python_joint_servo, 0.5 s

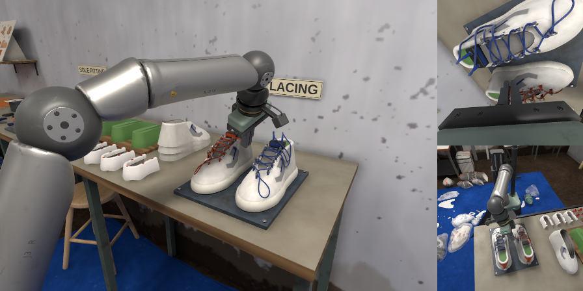R joints -9 25 -32 66 37 75 -102, 660 -41 130, 40 28 -87, -91 23 -34, 3. Torso joints 245. Base. Camera 69 -349 374, 77 52 -36, 56 -83 0
arm.servo_j([-0.165, 0.437, -0.564, 1.159, 0.650, 1.317, -1.786])
arm.gripper.move(0.003)
torso.move(0.245)
base.move(0.000, 0.000, 0.000)

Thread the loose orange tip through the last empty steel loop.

arm.servo_j([-0.612, 0.287, -0.864, 1.404, 0.415, 1.069, -0.614])
arm.gripper.move(0.000)
